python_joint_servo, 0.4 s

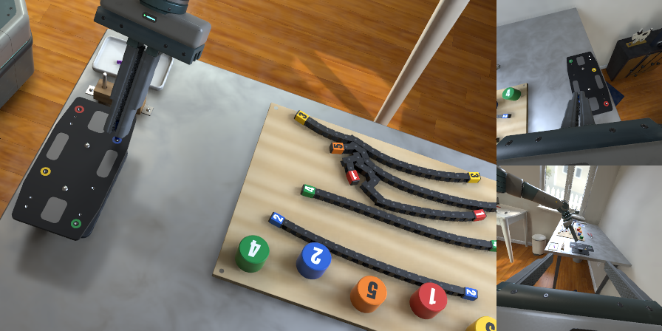R joints 26 22 -16 135 -133 73 -4, 596 -64 243, 65 70 -30, 75 -65 12, 128. L joints 83 30 -95 40 -66 51 -40, 903 297 83, 43 -37 -82, -66 -75 0, 4. Torso joints 687. Camera 1411 152 839, -45 32 -83, 31 93 19
right.servo_j([0.458, 0.386, -0.281, 2.359, -2.327, 1.271, -0.073])
right.gripper.move(0.128)
left.servo_j([1.456, 0.518, -1.659, 0.705, -1.147, 0.894, -0.694])
left.gripper.move(0.004)
torso.move(0.687)

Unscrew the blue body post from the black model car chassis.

right.servo_j([0.458, 0.385, -0.281, 2.356, -2.327, 1.269, -0.074])
left.servo_j([1.540, 0.566, -1.861, 0.947, -1.367, 0.697, -0.077])
left.gripper.move(0.000)
